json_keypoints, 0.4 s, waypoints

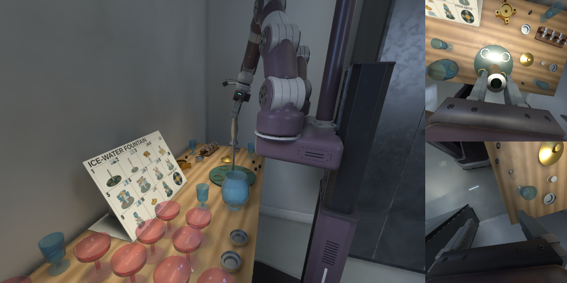R 193 -475 245, 0 1 -100, 100 4 0, 94. L 322 -127 348, 24 4 -97, 20 -98 0, 37. Base. Camera -31 761 507, 45 -84 -30, -88 -48 1
{"right": {"points": [193.7, -476.2, 365.1, 136.4, -476.9, 245.3, 250.3, -472.6, 245.0]}, "left": {"points": [293.9, -131.8, 464.2, 327.8, -154.4, 347.9, 316.7, -99.0, 347.6]}, "base": [0.0, 0.0, 0.000]}

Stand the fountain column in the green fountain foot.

{"right": {"points": [193.5, -476.0, 365.3, 136.2, -476.8, 245.4, 250.1, -472.4, 245.1]}, "left": {"points": [293.1, -132.2, 343.0, 326.0, -150.0, 226.6, 316.9, -104.2, 226.4]}, "base": [0.1, 0.1, 0.000]}
